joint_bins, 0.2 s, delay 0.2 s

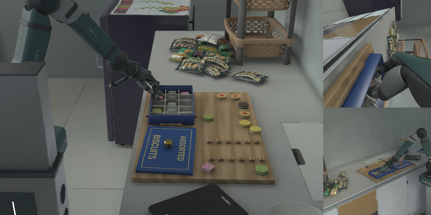R joints 50 11 130 -13 -54, 377 -410 56, -11 -63 -77, 98 -17 0, 16, tips 15 25 125, 15 69 126, 7 43 70. Torso joints 535. Base. Camera -1228 -470 783, 90 3 -44, 2 -100 -1

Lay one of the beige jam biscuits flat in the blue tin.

128 127 128 130 128 57 128 128 128 128 127 128 128 128 129 128 128 128 128
